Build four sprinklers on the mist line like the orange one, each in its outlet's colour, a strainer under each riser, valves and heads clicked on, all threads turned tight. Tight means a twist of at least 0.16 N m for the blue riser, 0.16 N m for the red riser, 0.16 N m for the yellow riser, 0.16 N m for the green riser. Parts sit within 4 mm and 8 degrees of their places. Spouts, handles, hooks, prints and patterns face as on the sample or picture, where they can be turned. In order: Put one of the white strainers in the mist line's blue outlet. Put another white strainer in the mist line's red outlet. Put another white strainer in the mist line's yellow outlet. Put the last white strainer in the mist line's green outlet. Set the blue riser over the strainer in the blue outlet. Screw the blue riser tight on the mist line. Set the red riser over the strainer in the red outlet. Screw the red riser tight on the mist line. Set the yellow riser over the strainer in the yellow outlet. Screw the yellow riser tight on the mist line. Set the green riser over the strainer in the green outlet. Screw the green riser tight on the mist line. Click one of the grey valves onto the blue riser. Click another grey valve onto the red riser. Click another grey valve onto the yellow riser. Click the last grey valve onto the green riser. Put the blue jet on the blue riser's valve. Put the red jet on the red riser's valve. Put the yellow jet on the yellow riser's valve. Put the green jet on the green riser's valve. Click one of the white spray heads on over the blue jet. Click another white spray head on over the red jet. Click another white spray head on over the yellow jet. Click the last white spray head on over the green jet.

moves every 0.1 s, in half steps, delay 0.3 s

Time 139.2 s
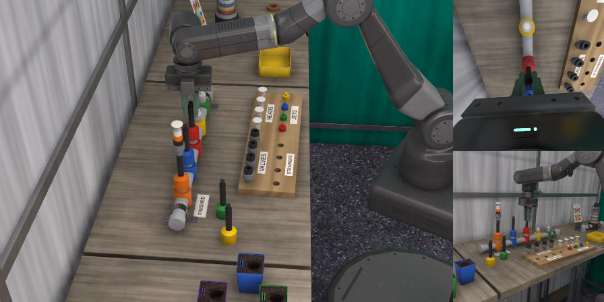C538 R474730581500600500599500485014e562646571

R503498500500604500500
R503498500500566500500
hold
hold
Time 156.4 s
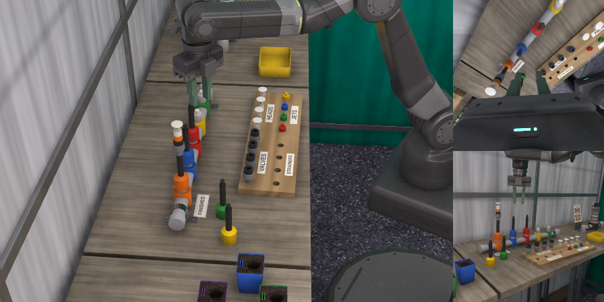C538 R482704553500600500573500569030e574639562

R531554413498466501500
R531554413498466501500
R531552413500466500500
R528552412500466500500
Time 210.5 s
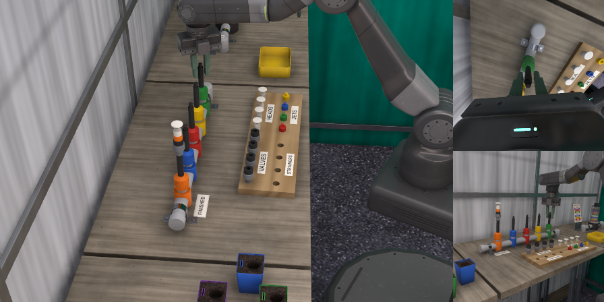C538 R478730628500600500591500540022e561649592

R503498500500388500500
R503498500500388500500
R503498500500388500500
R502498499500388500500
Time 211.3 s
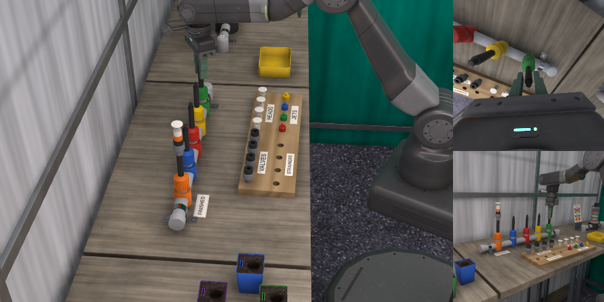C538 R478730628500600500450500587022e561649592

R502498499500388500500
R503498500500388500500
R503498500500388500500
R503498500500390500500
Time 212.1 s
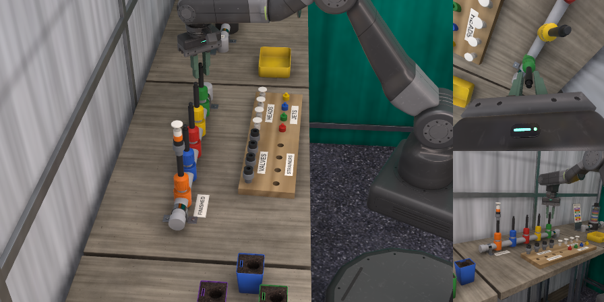C538 R478730628500600500418500442022e561649592

hold
hold
R502498499500500500486
hold
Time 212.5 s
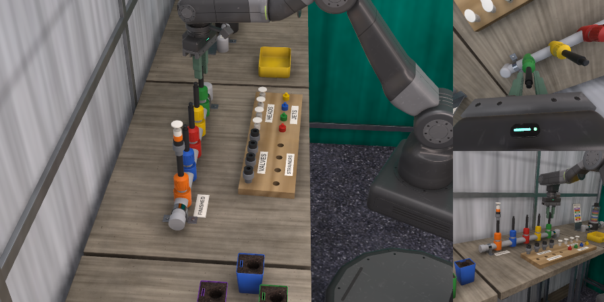C538 R478730628500600500457500410022e561649592

hold
hold
hold
hold
R503500500500526500500
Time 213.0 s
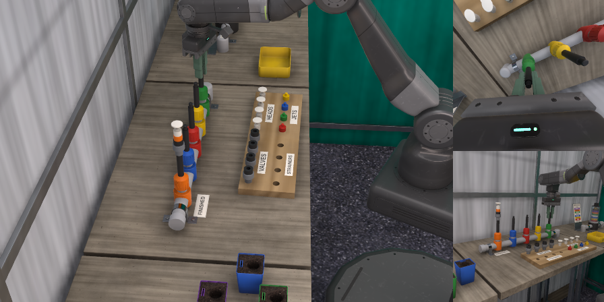C538 R478730628500600500457500410014e561649592

R503500500500570500500
R503500500500600500500
R503500500500610500500
R503500500500612500500
R504500502500612500500
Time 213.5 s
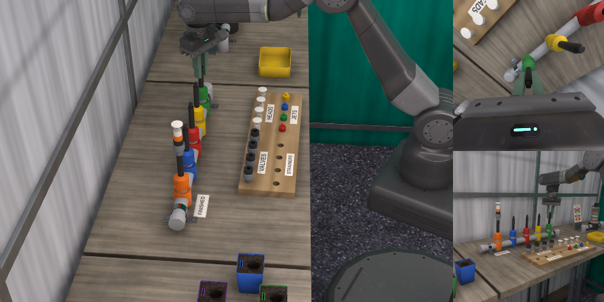C538 R478730628500600500429500429014e561649592

R504500502500612500500
R504500502500612500500
R504500502500612500500
R504500502500612500500
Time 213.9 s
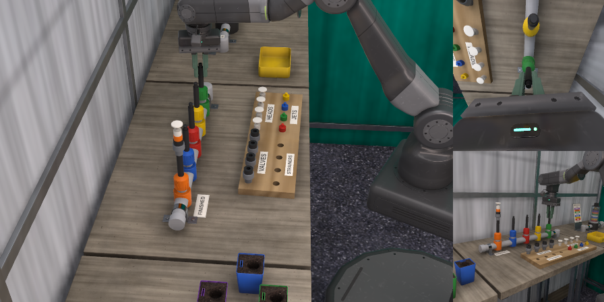C538 R478730628500600500400500505014e561649592

R506500501500612500500
R506500501500612500500
R506500501500612500500
R506500501500612500500
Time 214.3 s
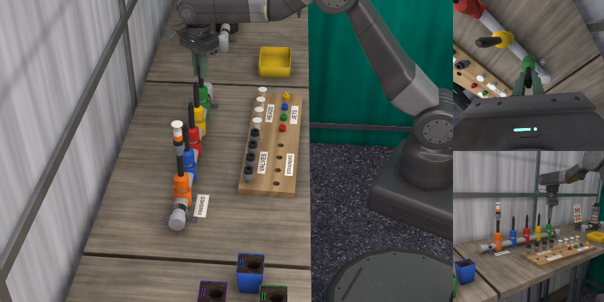C538 R478730628500600500436500577014e561649592

R506500501500614500500
R506500501500614500500
R506500501500612500500
R504500499500612500500
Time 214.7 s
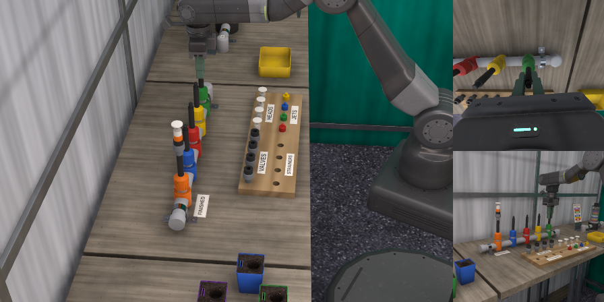C538 R478730628500600500515500599014e561649592

R504500499500612500500
R504500499500612500500
R504500499500612500500
R504500499500612500500
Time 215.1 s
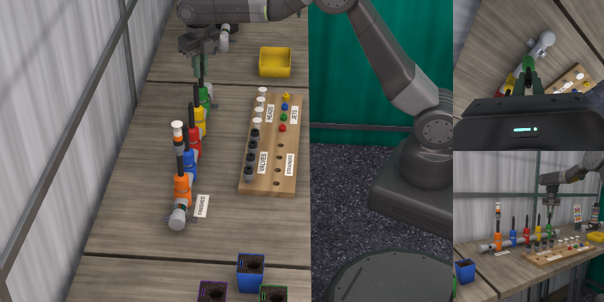C538 R478730628500600500584500555014e561649592

R504500499500612500500
R504500499500612500500
R503500498500612500500
R503500498500612500500
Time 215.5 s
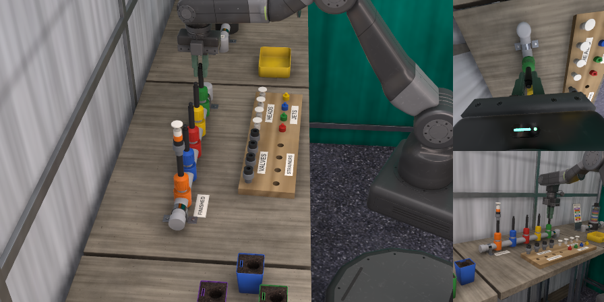C538 R478730628500600500597500475014e561649592

R502500499500612500500
R502500499500612500500
R503500500500586500500
R503500500500542500500
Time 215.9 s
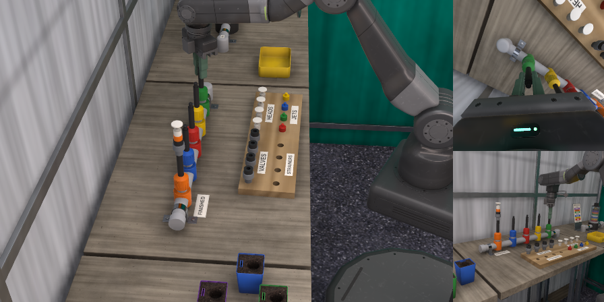C538 R478730628500600500547500411014e561649592

R503500500500512500500
hold
hold
R503500500500500500510
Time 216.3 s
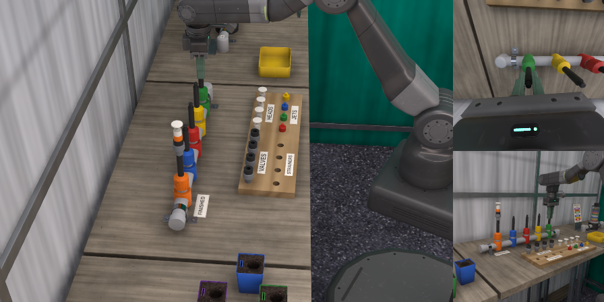C538 R478730628500600500498500400014e561649592

R503500500500500500508
hold
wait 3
R502496499500474500500
R502496499500430500500
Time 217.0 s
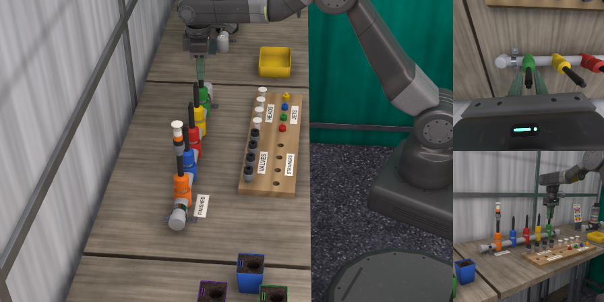C538 R478731628500600500498500400022e560649592

R503498500500400500500
R503498500500390500500
R503498500498388501500
R502498499498388501500
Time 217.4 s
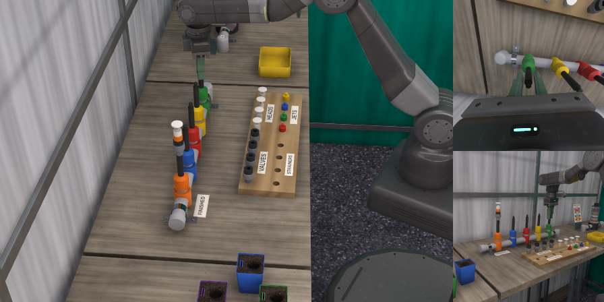C538 R478730628501600500522500402022e560649592

R503498500500388500500
R503498500500388500500
R503500500500388500500
R503500500500388500500
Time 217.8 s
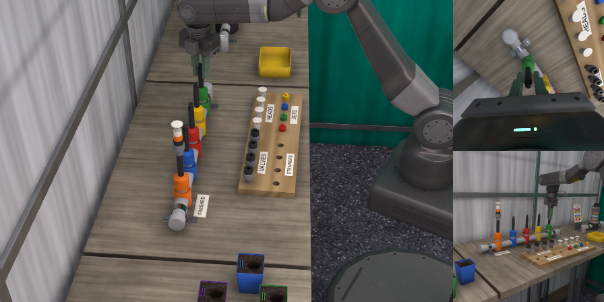C538 R478730628500600500587500450022e561649592

R502498499500388500500
R502498499500388500500
R503498500500388500500
R503498500500388500500
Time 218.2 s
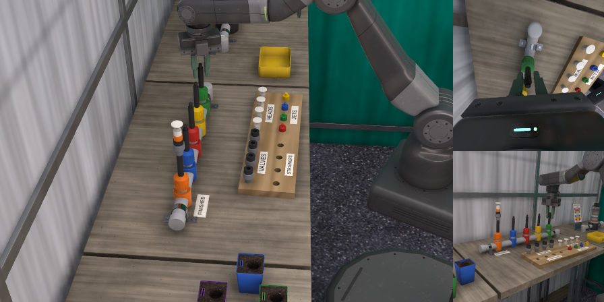C538 R478730628500600500595500531022e561649592

R503498500500388500500
R503498500500388500500
R503498500500388500500
R503498500500388500500
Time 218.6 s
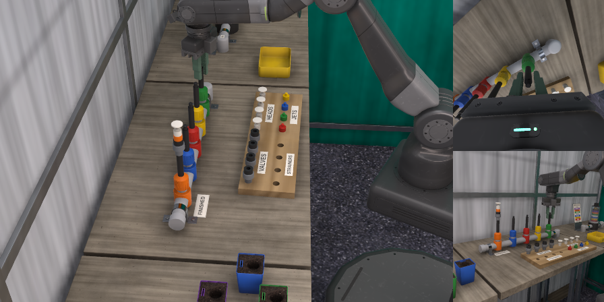C538 R478730628500600500541500591022e561649592

R502498499500388500500
R500498500500388500500
R501500502500388500500
R503500500500388500500
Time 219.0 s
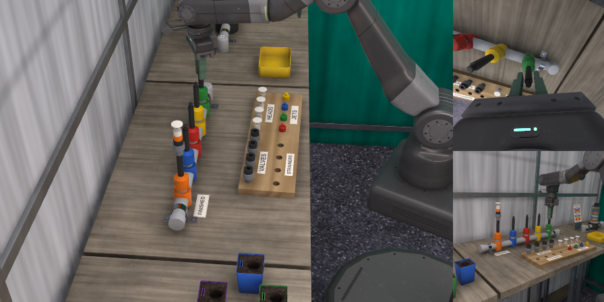C538 R478730628500600500460500592022e561649592

R503498500500388500500
R502498499500388500500
R503498500500388500500
R503498500500388500500
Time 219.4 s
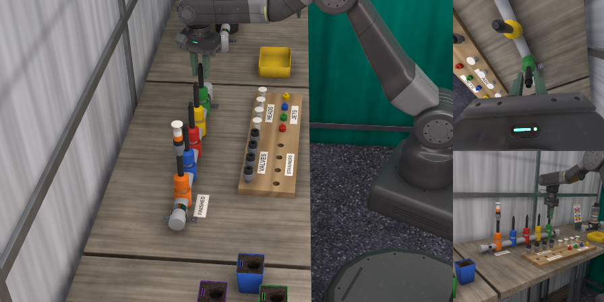C538 R478730628500600500405500531022e561649592

R503498500500390500500
R503498500500390500500
R502498499498412501500
R502498499498456501500
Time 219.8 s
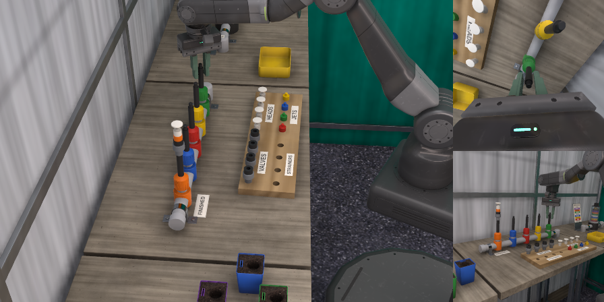C538 R478730628500600500413500451022e561649592

R503498500
hold
hold
R503498500500500500486
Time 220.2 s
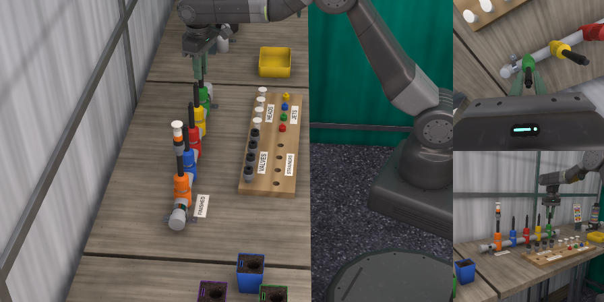C538 R478730628500600500456500410022e561649592

hold
hold
hold
hold
hold
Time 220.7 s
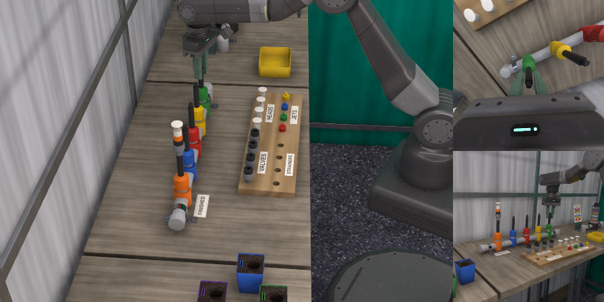C538 R478730628500600500457500410020e561649592

R503500500500524500500
R503500500500568500500
R503500500500598500500
R503500500500606500500
R503500500500608500500
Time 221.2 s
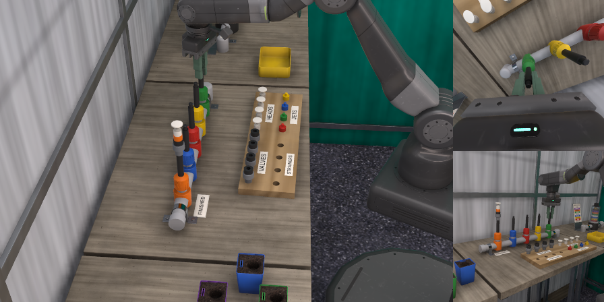C538 R478730628500600500451500413014e561649592

R503500500500608500500
R504500502500608500500
R504500502500608500500
R504500502500608500500
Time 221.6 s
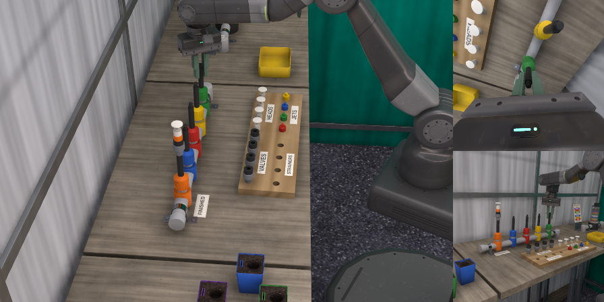C538 R478730628500600500404500471014e561649592

R504500502500608500500
R504500502500608500500
R506500501500608500500
R506500501500608500500
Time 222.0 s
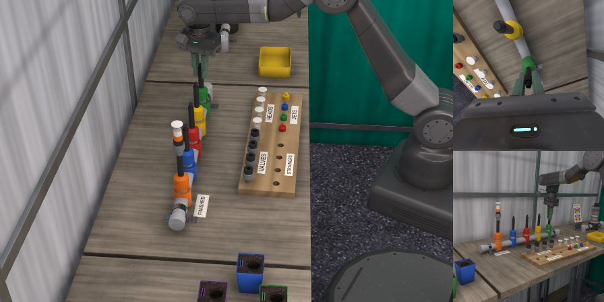C538 R478730628500600500413500549014e561649592

R506500501500608500500
R506500501500608500500
R506500501500608500500
R506500501500610500500
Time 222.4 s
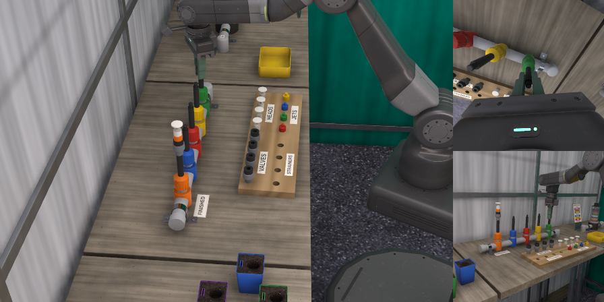C538 R478730628500600500475500597014e561649592

R506500501500610500500
R504500499500608500500
R504500499500608500500
R503500500500600500500
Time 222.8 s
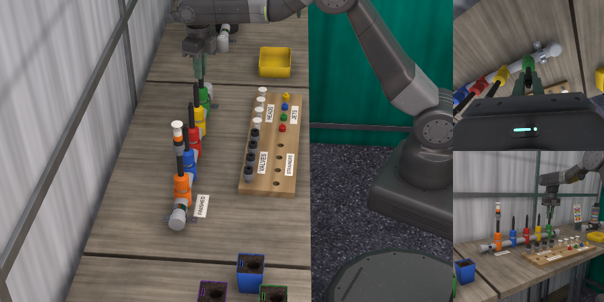C538 R478731628500600500552500585014e561649592

R504500502500586500500
R504500502500560500500
R504500502500528500500
hold
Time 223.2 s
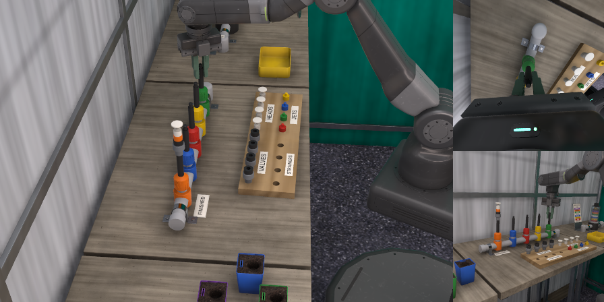C538 R478731628500600500597500525014e561649592

hold
R504500502500500500526
hold
hold
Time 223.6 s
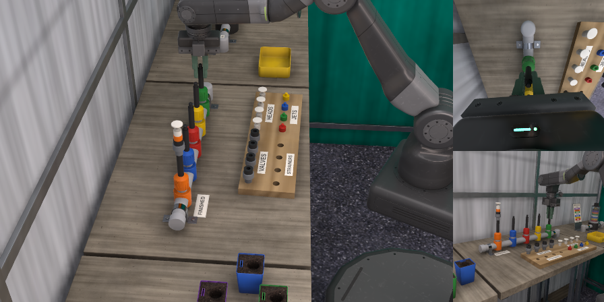C538 R478731628500600500600500498014e561649592

hold
hold
hold
R502494499
R502482499
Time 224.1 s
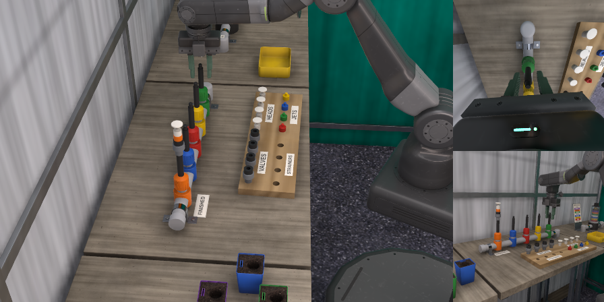C538 R478731628500600500600500498040e561649592

R502468499
R503446500500496500500
R504432495500490500500
R515446471500480500500
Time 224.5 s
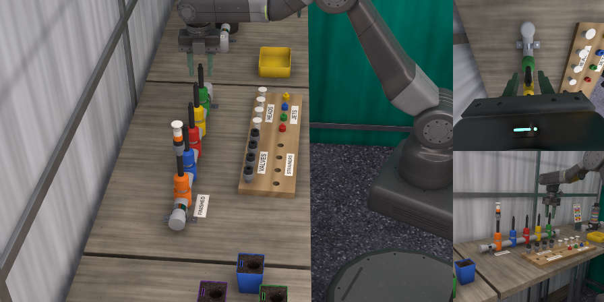C538 R478729628500600500600500498040e561649592

R528472441500468500500
R534490423500462500500
R535496420500462500500
R535500420500464500500
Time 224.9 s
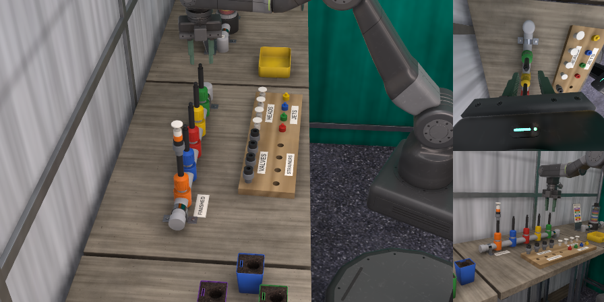C538 R480718624500600500600500509040e564646590

R533504422500464500500
R533508422499462498500
R534514423499462498500
R534520423498464501500
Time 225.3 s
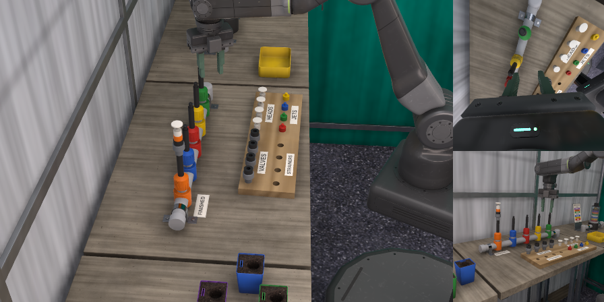C538 R487717606500600501593500537040e573639582

R534526423498464501500
R532532427500464500500
R532536430500462500500
R530538431500462500500
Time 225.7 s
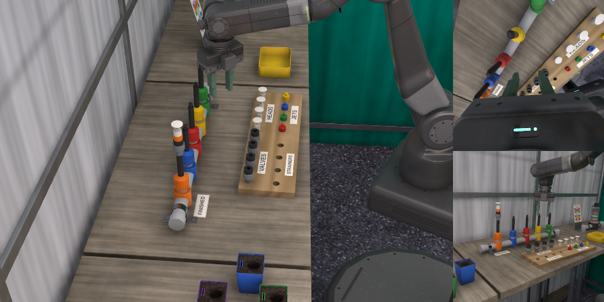C538 R494721590500600500579500561040e580635575

R530540431500464500500
R529544432499464498500
R530544434499464498500
R528546435498464501500
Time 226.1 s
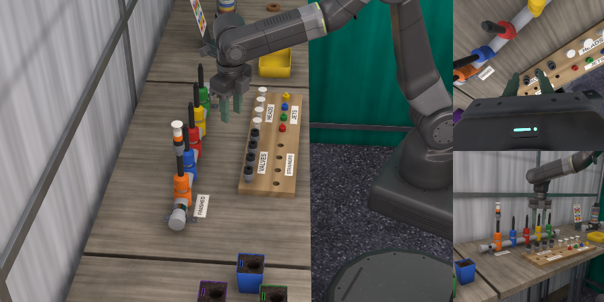C538 R500729574500600501559500581040e584633570

R530542437498462501500
R526538445500462500500
R520530454500464500500
R516522468500474500500
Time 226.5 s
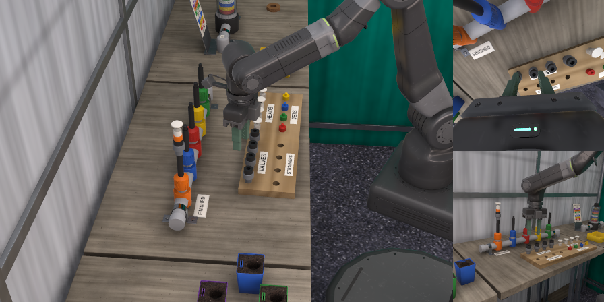C538 R505740560500600500535500594040e585633564

R511512479498484501500
R505506491497492500500
R503500498
R501498502500500500500
